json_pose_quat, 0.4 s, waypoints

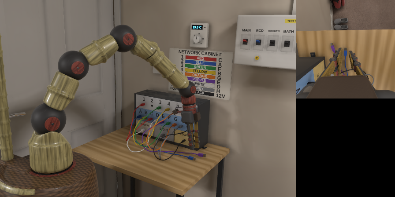R 597 -365 82, -1 -16 -99, -100 6 0, 23. Camera -710 -880 678, 83 49 -25, 51 -86 1
{"arm": {"position": [0.597, -0.365, 0.082], "rotation": [0.057, 0.685, -0.724, 0.056], "gripper": 0.023}}

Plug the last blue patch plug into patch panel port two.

{"arm": {"position": [0.597, -0.369, 0.052], "rotation": [0.061, 0.661, -0.746, 0.060]}}
